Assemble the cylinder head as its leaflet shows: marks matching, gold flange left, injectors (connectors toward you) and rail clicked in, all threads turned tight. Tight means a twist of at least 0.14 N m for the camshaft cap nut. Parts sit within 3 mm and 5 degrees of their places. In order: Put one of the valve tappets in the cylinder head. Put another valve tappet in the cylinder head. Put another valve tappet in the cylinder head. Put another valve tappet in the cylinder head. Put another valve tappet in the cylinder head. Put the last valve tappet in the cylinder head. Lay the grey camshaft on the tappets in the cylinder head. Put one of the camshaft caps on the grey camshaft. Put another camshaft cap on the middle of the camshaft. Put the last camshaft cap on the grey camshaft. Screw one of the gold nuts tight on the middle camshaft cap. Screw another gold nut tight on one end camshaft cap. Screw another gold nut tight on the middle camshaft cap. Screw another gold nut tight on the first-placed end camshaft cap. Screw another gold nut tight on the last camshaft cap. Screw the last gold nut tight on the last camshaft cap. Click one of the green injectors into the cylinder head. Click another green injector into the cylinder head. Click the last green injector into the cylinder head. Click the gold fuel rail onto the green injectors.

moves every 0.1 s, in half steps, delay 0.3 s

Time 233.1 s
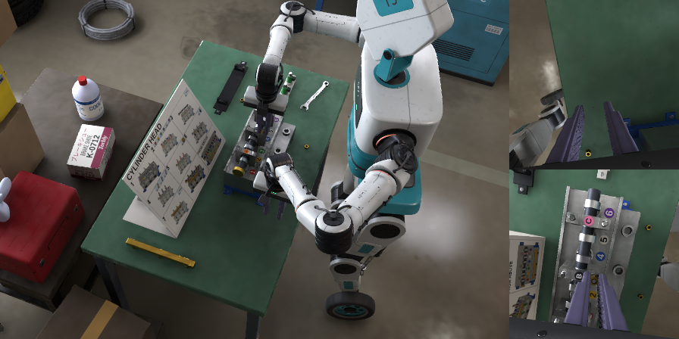C556 R523890545500600500580500441012e544832616 L531905476500600500406500534032e559811411

R498500499500616500500
R498500499499616502500
R498500499502616501500e499498497
R498500499500616500500
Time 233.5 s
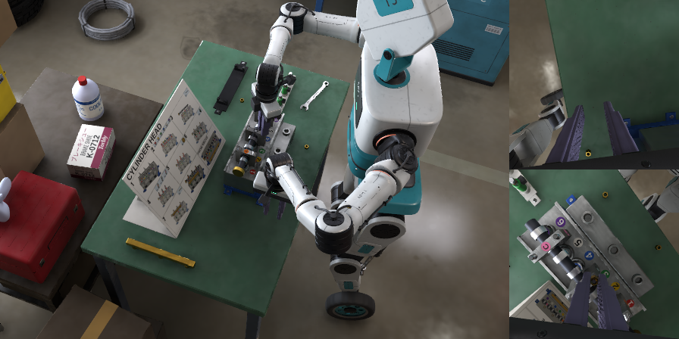C556 R523890545500600500517500401012e544833616 L531905476500600500406500534032e559811411

R498500499500614500500
R498500499502614501500
R500500500502608501500
R500500500500568500500
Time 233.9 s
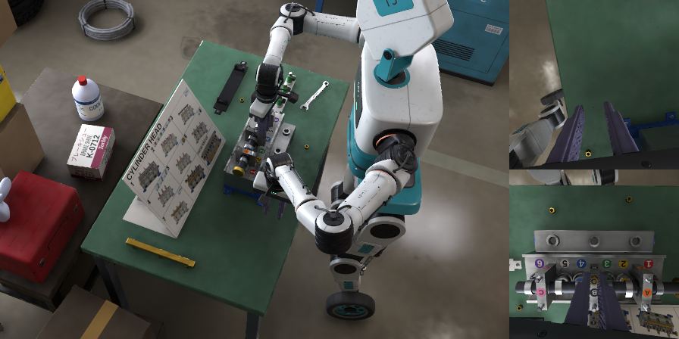C556 R523890545500600500435500424012e544834616 L531905476500600500406500534032e559811411

R500500500500524500500
hold
hold
R500500500500500500510
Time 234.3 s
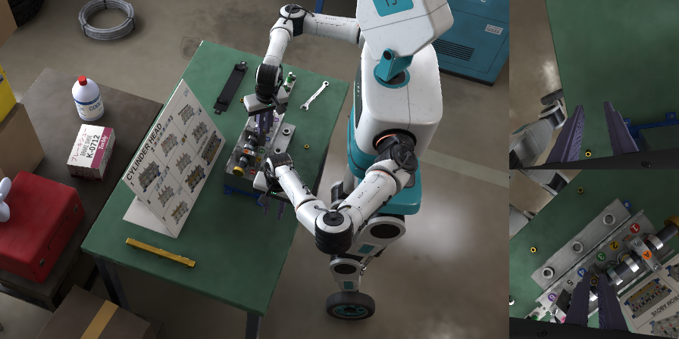C556 R523890545500600501406500466012e544834615 L531905476500600500406500534032e559811411

R500500500500500500509
hold
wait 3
R500500500500492500500
R500500500500452500500
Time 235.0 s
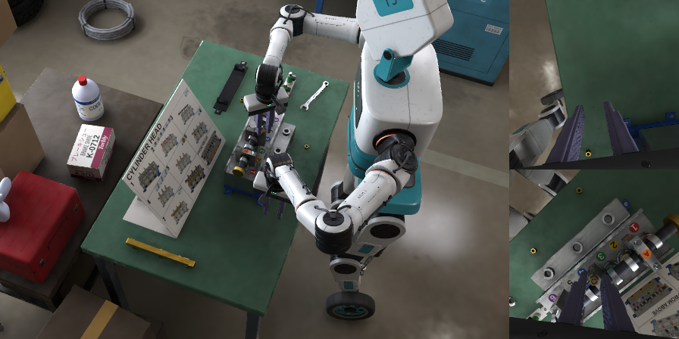C556 R523890545500600501406500466021e544834615 L531905476500600500406500534032e559811411

R500500500500408500500
R500500500500388500500
R500500500500384500500
R498500499499384502500
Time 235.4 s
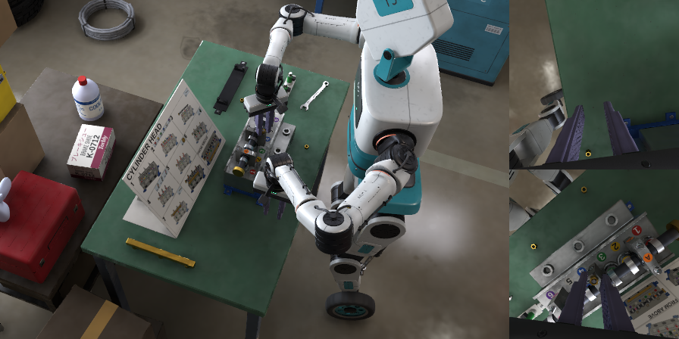C556 R523890545500600501417500444021e544834615 L531905476500600500406500534032e559811411

R498500499499384502500
R500500500500384500500
R500500500501386498500
R500500500500386500500
